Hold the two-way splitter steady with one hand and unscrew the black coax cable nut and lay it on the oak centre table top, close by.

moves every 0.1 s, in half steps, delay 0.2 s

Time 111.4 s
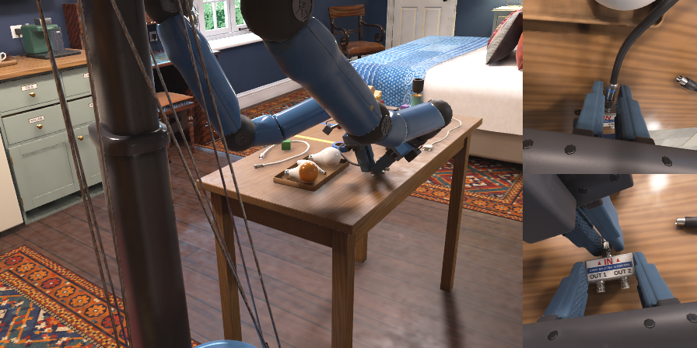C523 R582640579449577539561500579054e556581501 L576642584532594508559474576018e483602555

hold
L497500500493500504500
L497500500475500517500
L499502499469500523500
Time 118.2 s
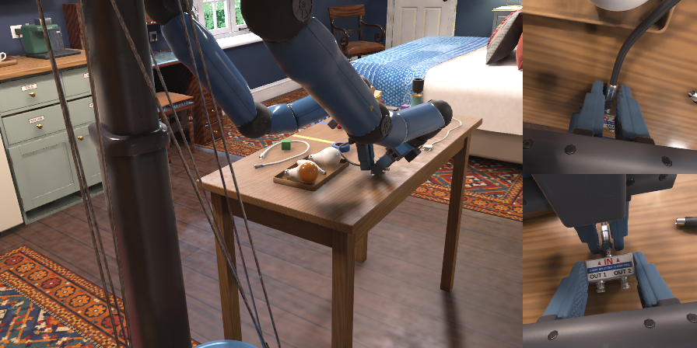C523 R582640579449577539561500579054e556581501 L576642584516598487561501579018e495595563

L501500499531500477500
L500500500531500477500
L501498501531500477489
L501498501531500477500
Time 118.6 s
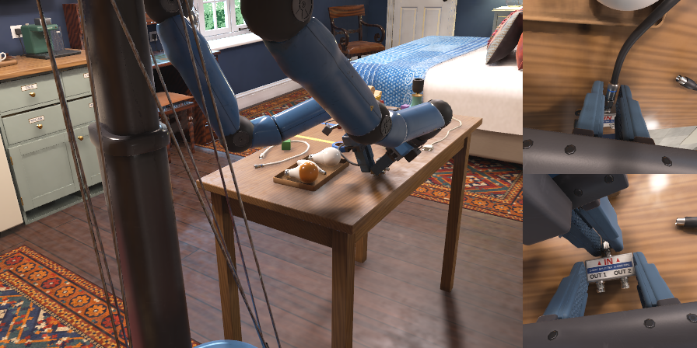C523 R582640579449577539561500579054e556581501 L576642584533594510558472576018e483602555

L500500500522500483500
L499500501500500500500
L499500499478500517500
L499502499469500523500
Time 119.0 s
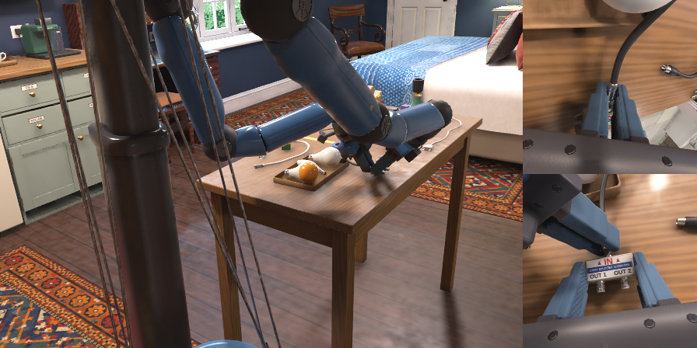C523 R582640579449577539561500580054e556581501 L576642584546585526553451569011e473605550

L499502499469500523500
L497500500469500523504
L496500499469500523500
L496500499469498523500
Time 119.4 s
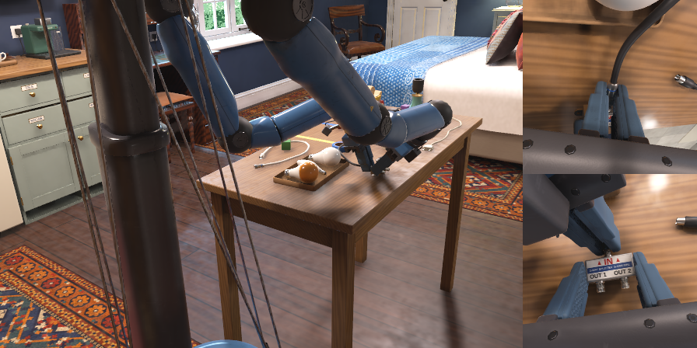C523 R582640579449577539561500579054e556581500 L576642584530595505559477577011e483602555

L496500499469498523500
L499498499469500523500
L499498499469500523500
L499500499469500523500
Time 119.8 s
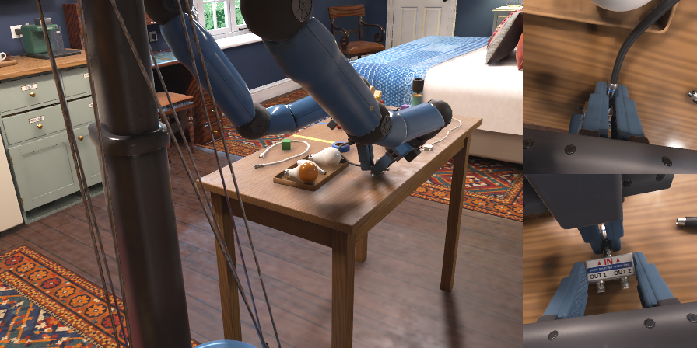C523 R582640579449577539561500579054e556581501 L575642584512598482560507579011e494596562

L497500500469500523500
L497498500471500522500
L497498500473500519500
L496498499486500512500
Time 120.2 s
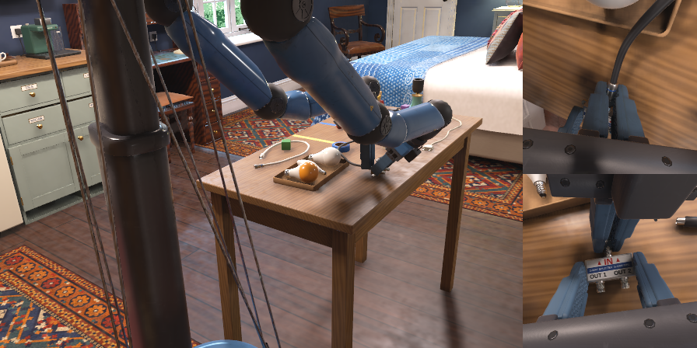C523 R582640579449577539561500579054e556581501 L575642584495591459557537574011e505585571

L496500501
hold
L497498500
hold
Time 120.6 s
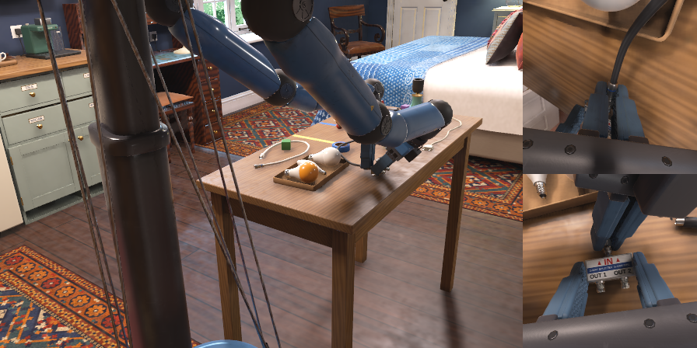C523 R582640579449577539561500579054e556581501 L575642584488586451553547570011e512577576

hold
L499500501500500500490
L496498504
L493498504
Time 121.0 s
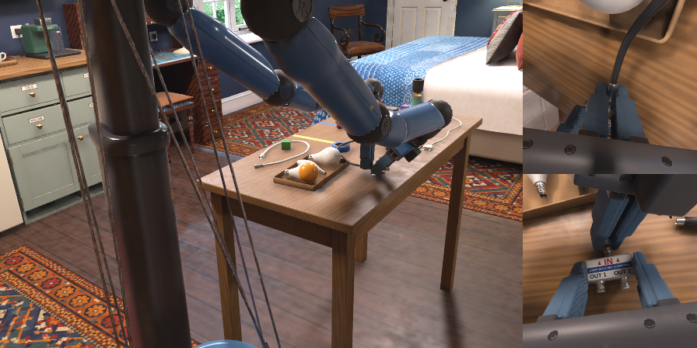C523 R582640579449577539561500579054e556581501 L574642584488586451554547570011e511578576

L492500506501500499500
L499500513513502496500
L505500518522504491500
R500502500 L507500521527506490500
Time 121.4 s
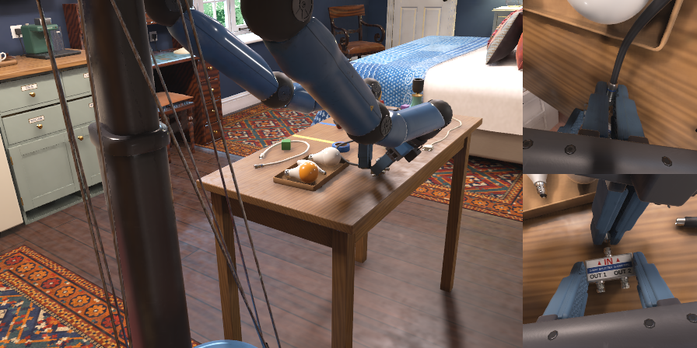C523 R582640579449577539561500579054e556581501 L573642586489587452554545571011e510579576

R500504500 L506502523528506491500
R500504500 L506504523528506491500
R500506500 L507506521527506490500
R500506500 L507506521527504490500
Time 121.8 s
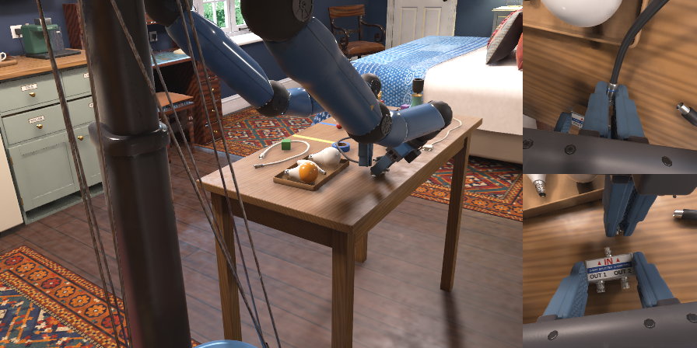C523 R582640579449577539561500579054e557580501 L575642591495596472560526576011e507584572

R500506500 L506510520527504490500
R499506499 L504510513522504491500
R499504499 L503506506517504494500
L500504503
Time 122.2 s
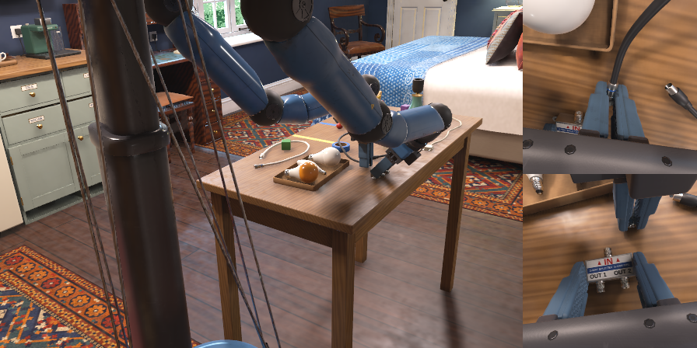C523 R582642579449577539561500579054e557580501 L576644595502600491564506577011e503588568

hold
hold
hold
hold
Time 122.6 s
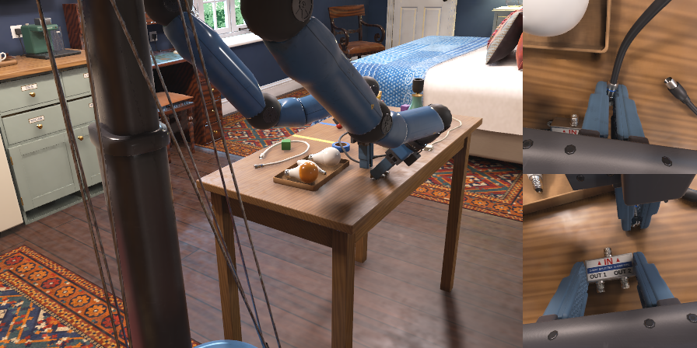C523 R582642579449577539561500579054e557580501 L576645596503600497565500576011e501590566

hold
hold
hold
hold
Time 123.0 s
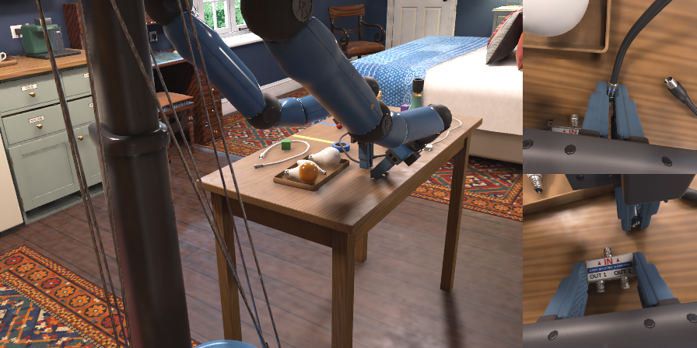C523 R582642579449577539561500579054e557580501 L576645596503600497565500576011e501590566

hold
R500500500500500500520 L499500499500500500518
hold
L500500500
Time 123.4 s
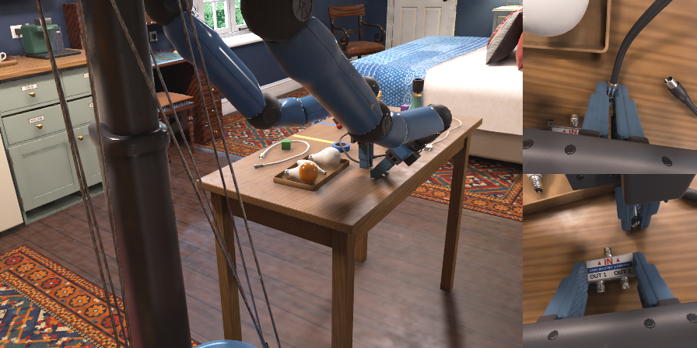C523 R582642579449577539561500579054e557580501 L576645596503600497565500576011e501590566

hold
hold
hold
R503490497 L500494500
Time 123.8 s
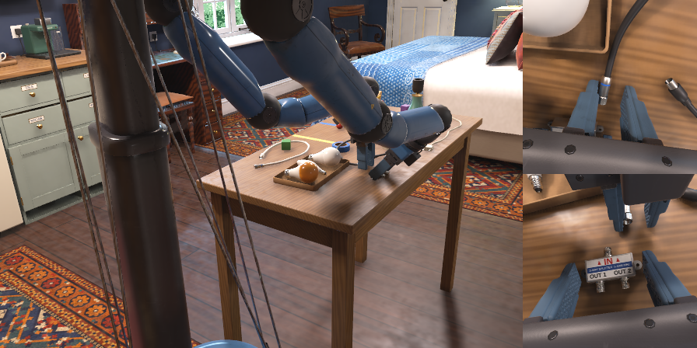C523 R582643579449577539561500579074e557580501 L576645596503600496565500576029e501590566

R511472491 L500478500
R520454485 L500462500
R525440480 L499452499
R529434475 L499448499
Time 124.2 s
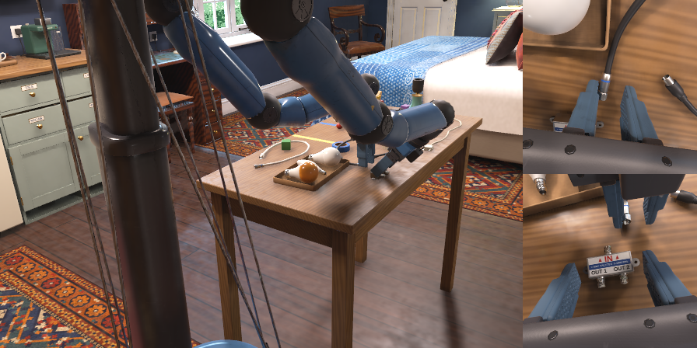C523 R584638578449577539561500579074e557580500 L576642596503600497565500576029e501590566

R533432474 L500446500
R531438477 L500450500
R525448480 L500458500
R517464486 L500470500
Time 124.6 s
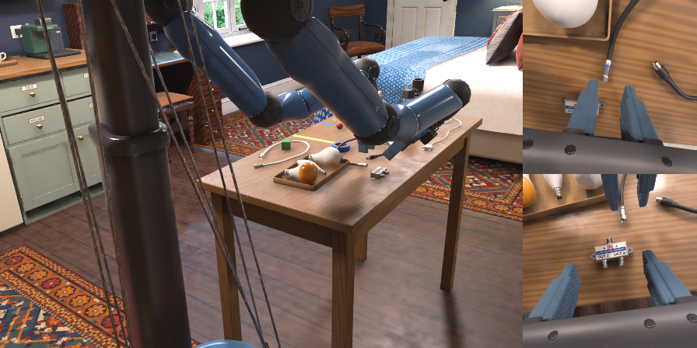C523 R590626573449577539561500579074e560580498 L576632595504600497565500576029e502589567

R508484494
R501496499 L500496500
hold
hold
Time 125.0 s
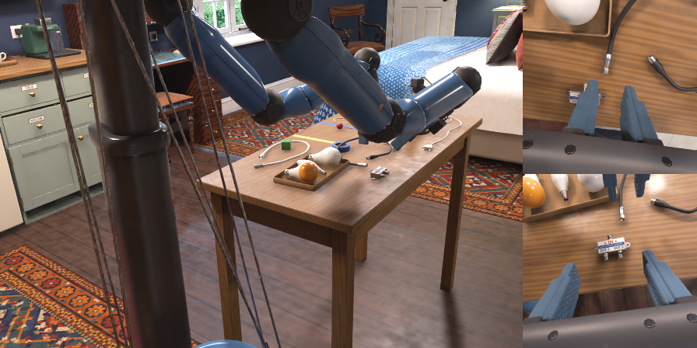C523 R594618570449577539561500579074e562579497 L576625595503600497565500576029e504588567

hold
hold
hold
hold
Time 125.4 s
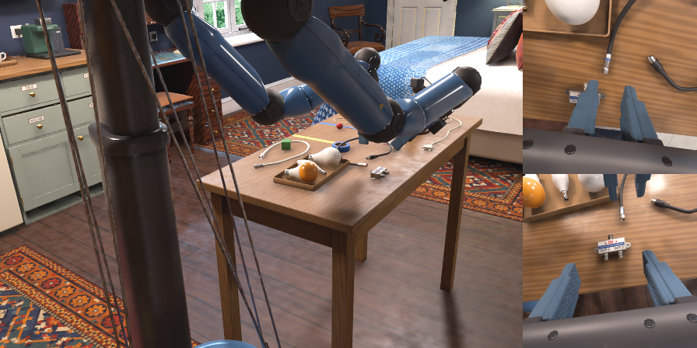C523 R594618570449577539561500579074e562579497 L576625596503600496565500576029e504588567

hold
hold
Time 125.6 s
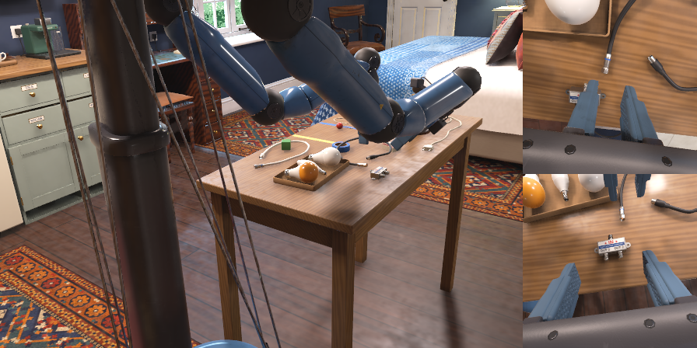C523 R594618570449577539561500579074e562579497 L576625596503600496565500576029e504588567

L499500499
done
